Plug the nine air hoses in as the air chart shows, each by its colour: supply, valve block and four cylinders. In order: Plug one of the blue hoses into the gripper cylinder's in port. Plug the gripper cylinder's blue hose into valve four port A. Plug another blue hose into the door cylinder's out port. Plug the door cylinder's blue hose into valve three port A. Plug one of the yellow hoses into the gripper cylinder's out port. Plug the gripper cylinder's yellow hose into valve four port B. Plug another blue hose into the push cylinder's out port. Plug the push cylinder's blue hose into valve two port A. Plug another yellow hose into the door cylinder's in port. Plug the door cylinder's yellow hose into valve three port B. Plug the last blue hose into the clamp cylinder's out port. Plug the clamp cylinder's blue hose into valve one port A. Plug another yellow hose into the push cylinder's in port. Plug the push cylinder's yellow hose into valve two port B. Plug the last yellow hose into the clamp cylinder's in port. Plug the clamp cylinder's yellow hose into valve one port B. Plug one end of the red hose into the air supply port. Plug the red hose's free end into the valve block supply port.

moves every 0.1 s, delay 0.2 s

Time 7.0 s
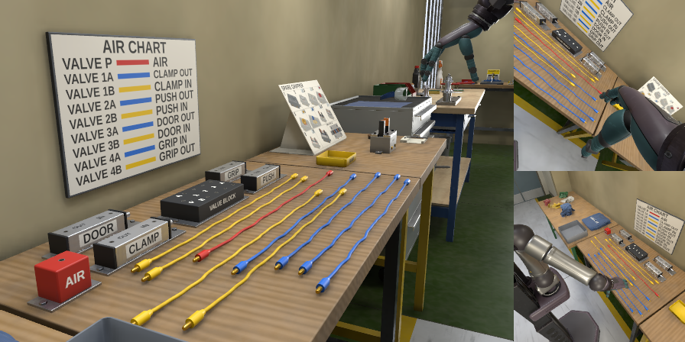C514 R624513546500600500407500537096t515488623i521606624m504606625r487607622l472604602e671408472

hold
B504499499
B514498496
R499500500 B528496493
B541493490
B551491487
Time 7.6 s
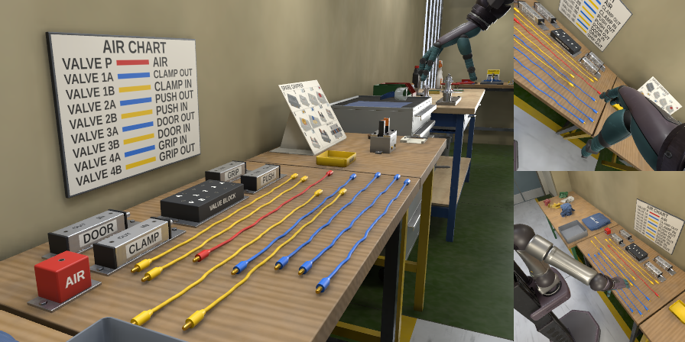C514 R622513548500600500407500538096t515488623i521606624m504606625r487607622l472604602e669408474

B557490485
B560489484
B560489484
B557490485
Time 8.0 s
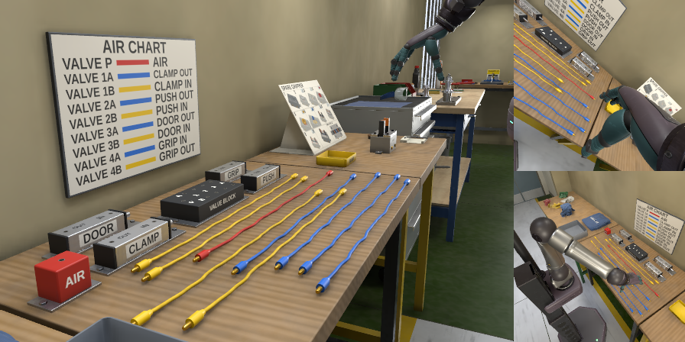C514 R604513565500600500409500542096t515488623i521606624m504606625r487607622l472604602e647408489

B550492487
B539493490
B526495493
B513498496
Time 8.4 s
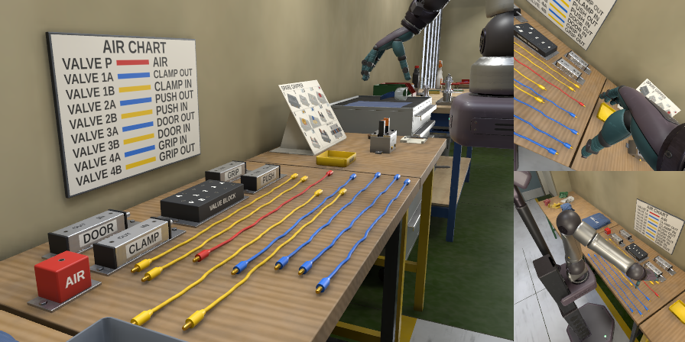C514 R590514579500600500411500545096t515488623i521606624m504606625r487607622l472604602e633408499

hold
hold
hold
hold
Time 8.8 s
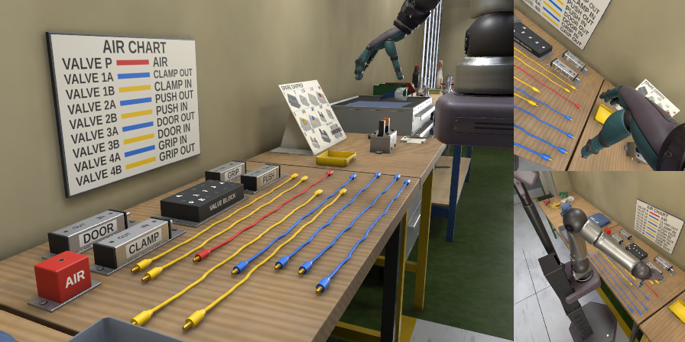C514 R588513582500600500411500546096t515488623i521606624m504606625r487607622l472604602e627408503

hold
hold
hold
hold
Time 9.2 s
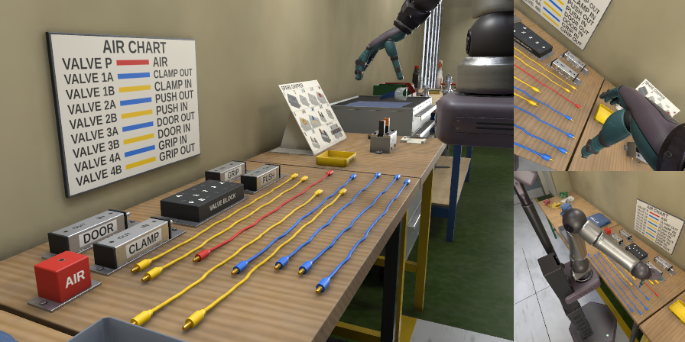C514 R588513582500600500411500546096t515488623i521606624m504606625r487607622l472604602e627408504

R500502499
R500508499e500509500
R500517499e500518500
R501526500e500525501
R501531500e501527504
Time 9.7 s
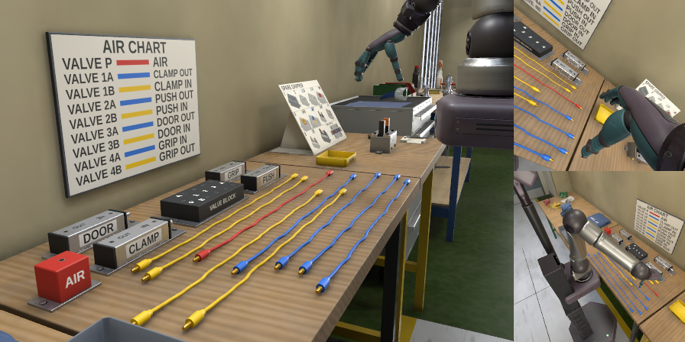C514 R588515582500600500411500546096t515488623i521606624m504606625r487607622l472604602e627409504

R501530500e501526503
R500526499e501526501
R500525499e500525500
R500524499e500525499
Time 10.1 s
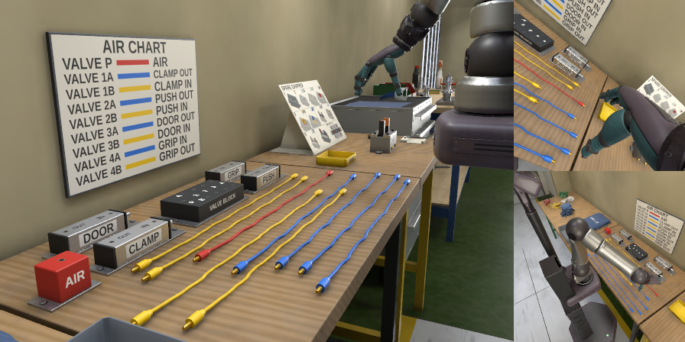C514 R588527582500600500411500546096t515488623i521606624m504606625r487607622l472604602e628420505

R501525500e500525500
R500525500e500525500
R500523500e499525499
R500518499e498524495
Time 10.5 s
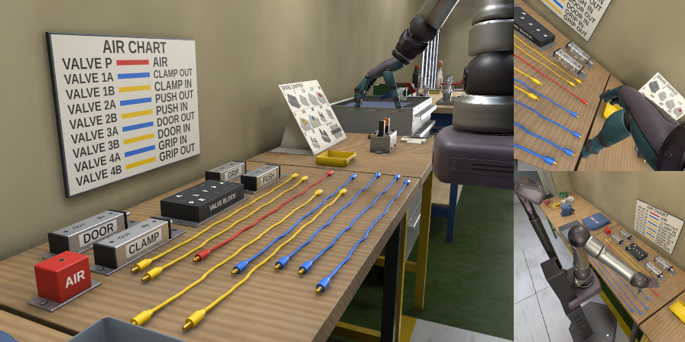C514 R588534582500600500411500546096t515488623i521606624m504606625r487607622l472604602e628427505

R501510499e499516495
hold
hold
hold
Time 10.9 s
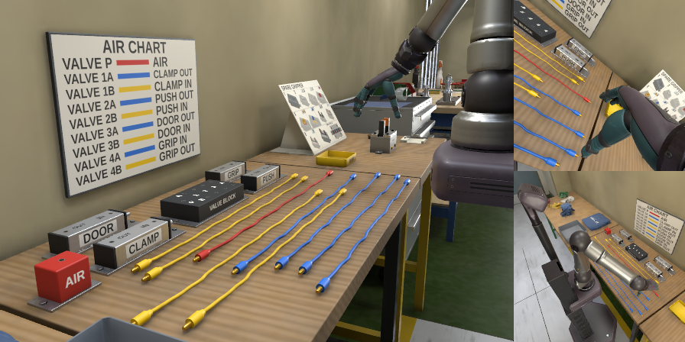C514 R588540582500600500411500546096t515488623i521606624m504606625r487607622l472604602e627436503

hold
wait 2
Ri499500500m500495500r500499500
Ri497500500m500471496r500482501l500495503
Ri495500500m501447477r501452490l503467506
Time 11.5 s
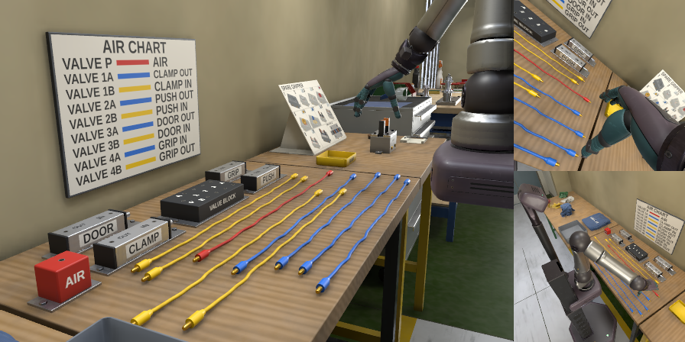C514 R588540582500600500411500546096t515488623i521606624m504606625r487607622l472604602e627435504

Rm502449460r502438461l507440489
Ri497500500m502470456r502458450l507444460
Rr501484463l502473455
Rr501498482l501495473
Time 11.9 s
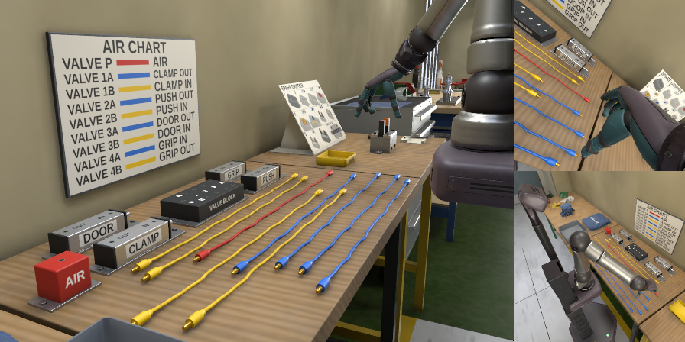C514 R588540582500600500411500546076t515488623i517604624m505553602r488556608l476567607e627435504

Rm500500497l500502490
Rt500504501i500493501m500500499r500500495l501500496
R499501500499496500500t500512501i500484500
R498503500499492500500t500514501i500485497
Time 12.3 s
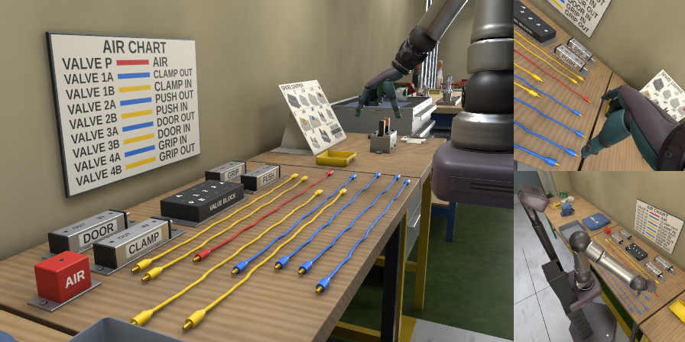C514 R588540582500600500411500546071t515488623i515605624m506544575r490540568l478539562e627435504

R496505501498486500500t500512498i500487489l500500499
R495507501497481500500t500510493i501488484
R495508501496478499500t500512484i501489487
R495509501496477499500t500510485i501490494
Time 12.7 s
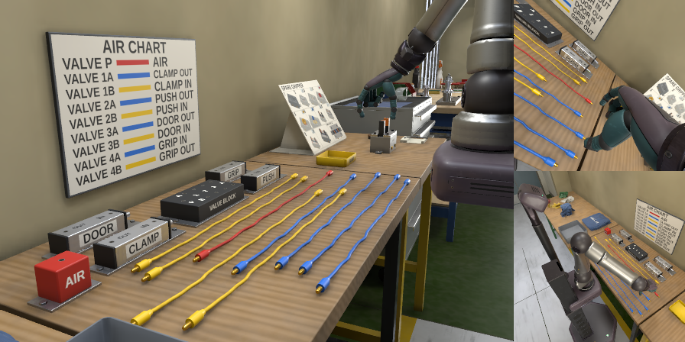C514 R587542582500600498407501536044t515504623i515583617m506544574r490540566l479539560e629437509

R495509501496477499500t501511490i501490499
R495509501496477500500t501511496i500495500
R495509502496478500500t501510499i500496500
R494509501496478500500t500503498i501493497m500500499r500501499l500500499
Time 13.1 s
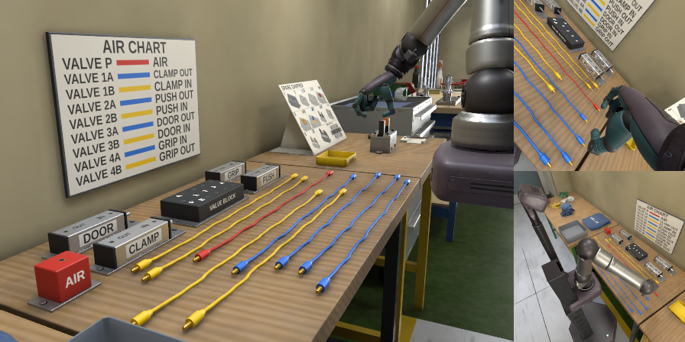C514 R585545582502600494400503508023t516519607i517570608m506544574r490540566l479539560e631441520

R494509501496477500500t500496500i500499500m499500500r500501500l501500500
R495509501496477499500t501501500m500500501
R495509501496477499500t501505499i501496499m500500499r500500499l501500500
R495509501496477499500t501514495i503487493m501500497r500500497l500500498
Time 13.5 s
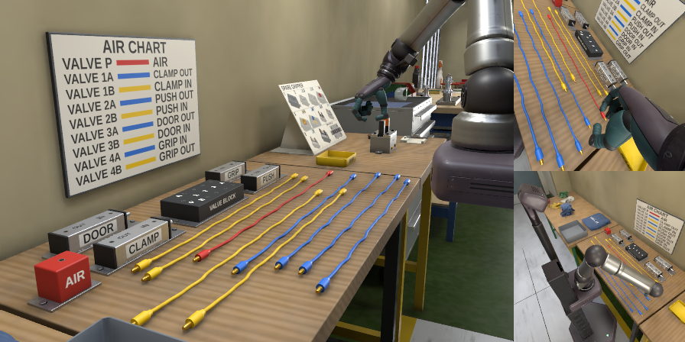C514 R583548583504599490401503484016t517524606i518565607m506543574r490540565l479539559e631446528

R494509500496477500500t500501500i500501500m500501500r500500501l499500500
R495509500497478500500m500500502l500500501
R495509500497478499500i498509504m500500502r500500502
R495509500497477499500
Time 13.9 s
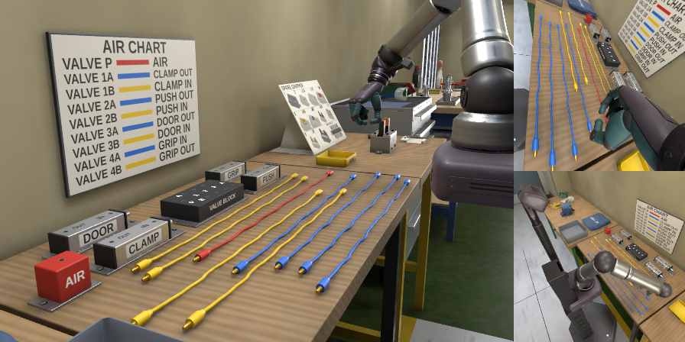C514 R581551584508599487410502457004t518532604i519559604m506544572r490540564l479539558e630452538

R494509500498477498500
R495509500499477497500
R495509499500478496500
R495509498500477495500
